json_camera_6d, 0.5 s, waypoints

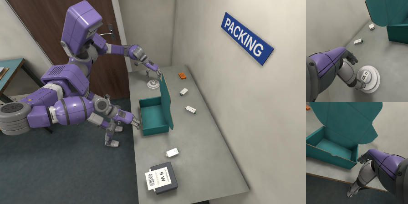R -140 127 813, 4 62 78, 99 5 -9, 96, tips 15 -12 123, 21 106 124, 4 106 125, -13 107 122. L 2 -205 1132, 4 62 78, -97 -15 17, 70, tips 15 -4 124, 21 -89 126, 4 -89 125, -12 -90 122. Base. Camera 848, -4 -62 -78
{"right": {"position": [-0.140, 0.127, 0.813], "rotation": [0.095, -0.782, 0.615, 0.995, 0.050, -0.091], "gripper": 0.096, "thumb": [0.015, -0.012, 0.123], "index": [0.021, 0.106, 0.124], "middle": [0.004, 0.106, 0.125], "ring": [-0.013, 0.107, 0.122]}, "left": {"position": [0.002, -0.205, 1.132], "rotation": [-0.222, 0.771, -0.597, -0.974, -0.150, 0.168], "gripper": 0.070, "thumb": [0.015, -0.004, 0.124], "index": [0.021, -0.089, 0.126], "middle": [0.004, -0.089, 0.125], "ring": [-0.012, -0.090, 0.122]}, "base": [0.000, 0.000, 0.000]}

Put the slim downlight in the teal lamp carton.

{"right": {"position": [-0.140, 0.127, 0.813], "rotation": [0.095, -0.782, 0.616, 0.995, 0.050, -0.091], "gripper": 0.096, "thumb": [0.015, -0.012, 0.123], "index": [0.021, 0.106, 0.124], "middle": [0.004, 0.106, 0.125], "ring": [-0.013, 0.107, 0.122]}, "left": {"position": [0.004, -0.167, 1.180], "rotation": [-0.222, 0.771, -0.597, -0.974, -0.150, 0.168], "gripper": 0.063, "thumb": [0.015, -0.008, 0.124], "index": [0.021, -0.086, 0.126], "middle": [0.004, -0.087, 0.125], "ring": [-0.012, -0.087, 0.122]}, "base": [0.000, 0.000, 0.000]}
